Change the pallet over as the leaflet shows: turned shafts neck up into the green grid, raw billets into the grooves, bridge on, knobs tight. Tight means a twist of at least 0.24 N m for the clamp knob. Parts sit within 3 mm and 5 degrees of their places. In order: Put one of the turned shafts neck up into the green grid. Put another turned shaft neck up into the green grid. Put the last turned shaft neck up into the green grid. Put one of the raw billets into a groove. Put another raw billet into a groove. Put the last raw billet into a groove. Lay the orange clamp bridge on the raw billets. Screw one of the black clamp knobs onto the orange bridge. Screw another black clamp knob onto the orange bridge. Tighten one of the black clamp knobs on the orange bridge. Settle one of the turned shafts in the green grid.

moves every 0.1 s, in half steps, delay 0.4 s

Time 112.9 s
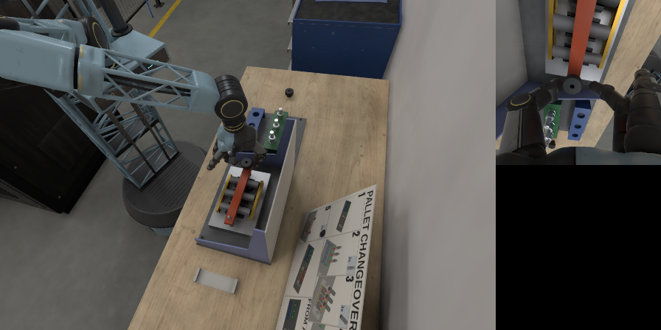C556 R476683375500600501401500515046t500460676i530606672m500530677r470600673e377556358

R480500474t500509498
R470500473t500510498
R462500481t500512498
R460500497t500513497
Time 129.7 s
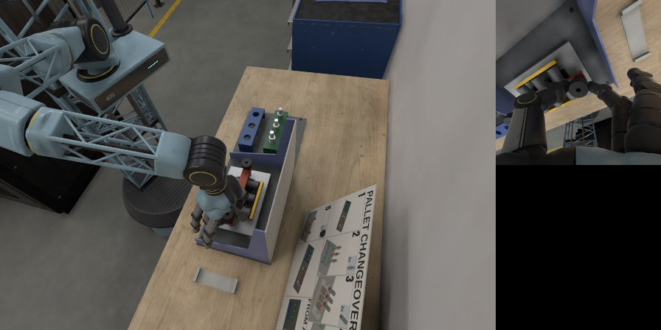C556 R465684329499600500418500443028t500473675i530595676m500525677r470594676e357576346

R498504498500588500500e511478511
R496504500500588500500
R496504500500588500500
R496504500500588500500
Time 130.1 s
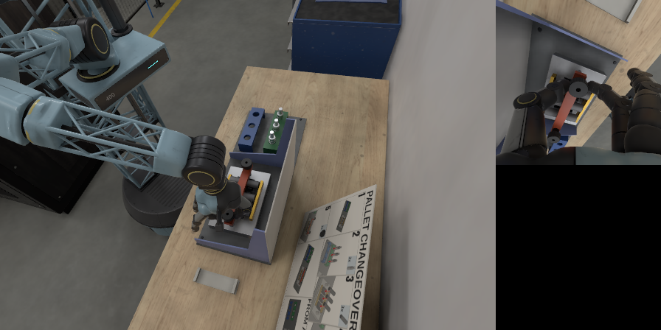C556 R465684329500600500400500504028t500473675i530595676m500525677r470594676e360569349

R496504500502590500500
R496502500502588502500
R496500500500558502500
R496496500498524500500
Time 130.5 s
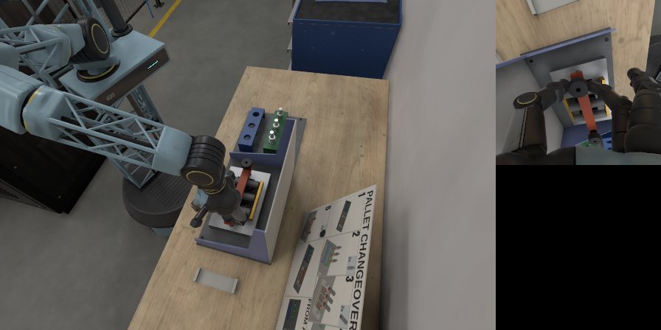C556 R464684329500600500423500563028t500473675i530595676m500525677r470594676e363564352

R496496500
hold
hold
R497496506500492502500t500513496m500480493
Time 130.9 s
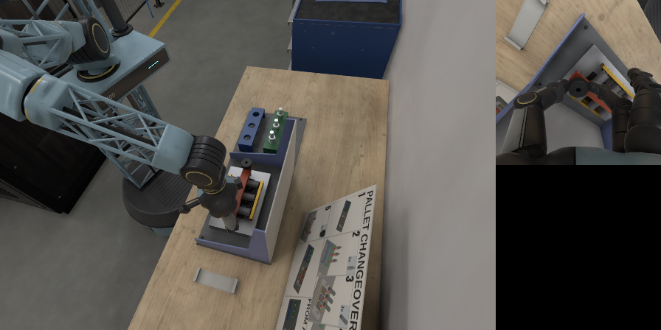C556 R464684330500600500463500593028t500473675i530595676m500525677r470594676e367558355

R495494510500486500500t500501500m500498500
R479494510500482500500t500500499m500501500
R461496509500482500500t500501499m500502500
R453498512500482500500m500503500
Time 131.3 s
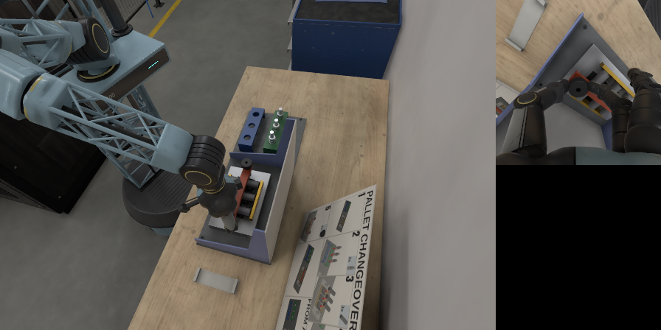C556 R464683330500600500463500593028t500473675i530595676m500525677r470594676e366557356

R458500520502482500500t500505499
R468500529502482502500t500504498m500504500
R481500536500482502500t500504498
R495500539500482500500t500504498m500503500
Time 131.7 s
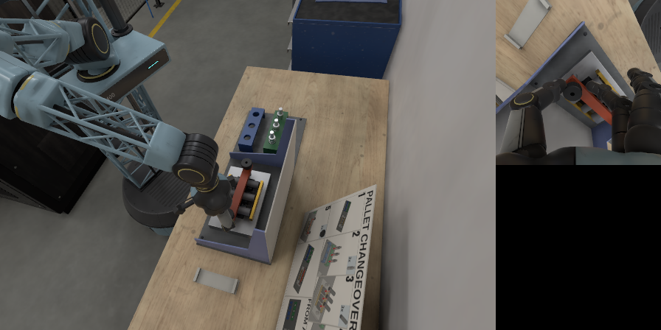C556 R459683331500600500452500588037t500465677i530595676m500525677r470594676e363556356

R509500537500480500500
R521500530502480500500
R530500523502480500500
R535500511500480500500t500496501
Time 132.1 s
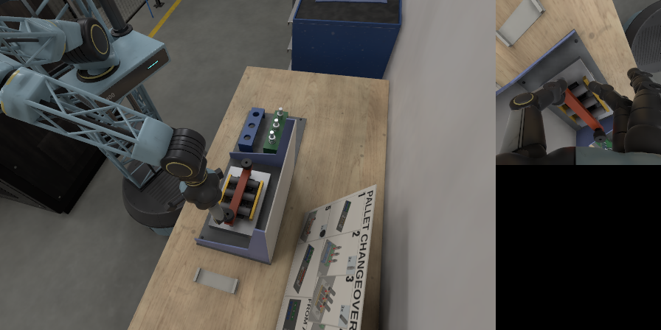C556 R453683336500600500441500581038t500468675i530595676m500529678r470594676e357554357

R534502499500482500500t500494502
R531502487500482500500t500493502
R524502474500482500500t500492503
R515502463500482500500t500492503
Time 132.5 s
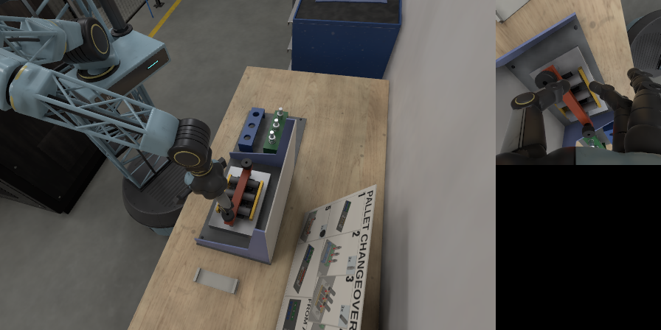C556 R457683342500600500431500572033t500473673i530595676m500530678r470594676e358554357

R504502455500484500500t500492502
R488502451500484500500t500493501
R474502450500484500500
R464502459500484500500t500502500
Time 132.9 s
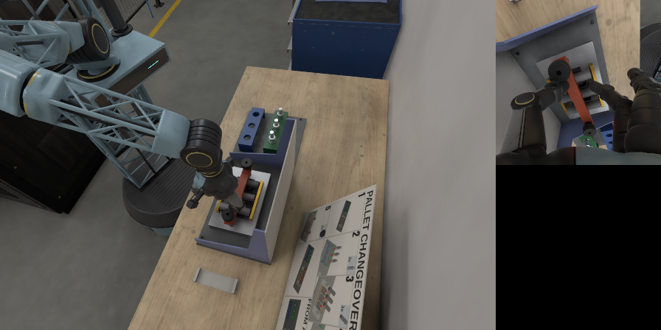C556 R463683340500600500422500562036t500471675i530595676m500530678r470594676e362557355

R462502473500484500500t500505499
R461502487500484502500t500507499
R460500499500484502500t500509499
R465500513500482500500t500511498
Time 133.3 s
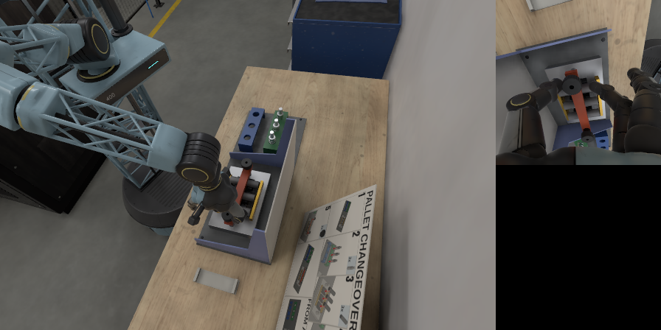C556 R461683330500600500414500551047t500460677i530595676m500530678r470594676e360562352

R472500525500482500500t500512498e470498501
R485500535500480500500t500511498
R499500540500480500500t500507498
R511500539500480500500t500502499
